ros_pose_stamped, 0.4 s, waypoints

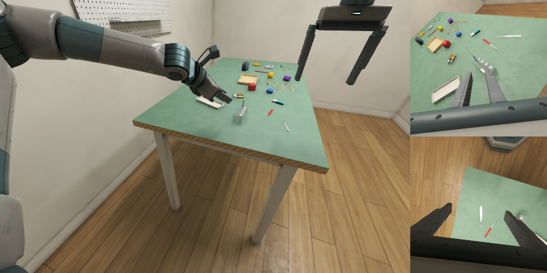R 697 -192 237, 0 0 -100, 0 100 0, 128. L 725 96 137, 69 -43 -59, -68 -66 -32, 31. Camera 139 23 388, 77 20 -60, 25 -97 0
right_pose: {position: {x: 0.6970, y: -0.1915, z: 0.2373}, orientation: {x: -0.001, y: -1.000, z: 0.001, w: 0.001}}
right_gripper: {position: 0.1280}
left_pose: {position: {x: 0.7248, y: 0.0962, z: 0.1366}, orientation: {x: 0.791, y: -0.412, z: 0.451, w: 0.035}}
left_gripper: {position: 0.0306}

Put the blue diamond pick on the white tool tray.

right_pose: {position: {x: 0.6968, y: -0.1919, z: 0.2373}, orientation: {x: -0.001, y: -1.000, z: 0.000, w: 0.000}}
left_pose: {position: {x: 0.7656, y: 0.0482, z: 0.1070}, orientation: {x: 0.854, y: -0.161, z: 0.494, w: 0.038}}
